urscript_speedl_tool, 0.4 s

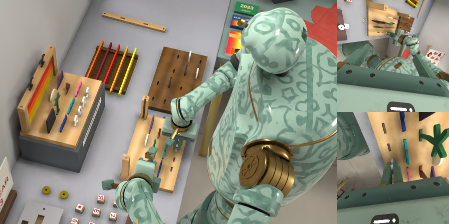R 171 1597 1068, 0 100 0, -97 0 22, 5. L 63 1330 802, 19 64 75, 16 -77 62, 110. Base. Camera 1628, 7 80 60, 100 -9 0

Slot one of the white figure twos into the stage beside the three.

speedl(in_tool([0.000, 0.000, 0.017, 0.00, 0.00, 0.00]), a=5) # right
rq_move(255) # right
speedl(in_tool([0.000, 0.000, 0.000, 0.00, 0.00, 0.00]), a=5) # left
rq_move(0) # left
set_base([0.000, 0.000, 0.000])
